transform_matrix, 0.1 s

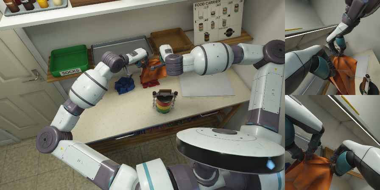R 684 -71 1349, 42 -11 -90, 88 -22 43, 0, tips 22 52 150, 31 71 154, 6 68 152. L 682 39 1345, 23 -40 -89, -43 77 -46, 0, tips 19 -47 154, 26 -66 155, 6 -64 154. Base. Camera -7 235 2036, 56 -14 -81, -27 -96 -2
right matrix: 0.243 0.875 0.418 0.684 0.970 -0.217 -0.109 -0.071 -0.005 0.432 -0.902 1.349; gripper: 0.000; thumb: 0.022 0.052 0.150; index: 0.031 0.071 0.154; middle: 0.006 0.068 0.152
left matrix: -0.871 -0.433 0.231 0.682 -0.490 0.773 -0.403 0.039 -0.004 -0.464 -0.886 1.345; gripper: 0.000; thumb: 0.019 -0.047 0.154; index: 0.026 -0.066 0.155; middle: 0.006 -0.064 0.154
base: 0.000 0.000 0.000

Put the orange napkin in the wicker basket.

right matrix: 0.244 0.875 0.418 0.685 0.970 -0.217 -0.111 -0.072 -0.006 0.432 -0.902 1.349; thumb: 0.025 0.069 0.143; index: 0.030 0.056 0.148; middle: 0.006 0.065 0.151
left matrix: -0.870 -0.436 0.232 0.684 -0.494 0.774 -0.396 0.039 -0.007 -0.459 -0.888 1.344; thumb: 0.025 -0.076 0.142; index: 0.029 -0.043 0.146; middle: 0.007 -0.055 0.150
base: 0.017 -0.033 0.000
